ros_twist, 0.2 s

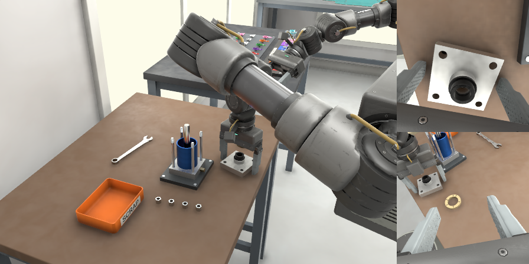R 513 -226 156, 22 84 -50, 97 -26 0, 66. L 449 19 15, 0 0 -100, 100 -3 0, 98. Base. Camera -3 776 658, 53 -67 -53, -78 -62 0

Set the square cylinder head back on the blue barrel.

right_twist: {linear: {x: 0.000, y: 0.000, z: 0.000}, angular: {x: 0.00, y: 0.00, z: 0.00}}
right_gripper: {position: 0.066}
left_twist: {linear: {x: 0.000, y: -0.001, z: 0.003}, angular: {x: 0.00, y: 0.00, z: 0.00}}
left_gripper: {position: 0.063}
cmd_vel: {linear: {x: 0.000, y: 0.000}, angular: {z: 0.00}}
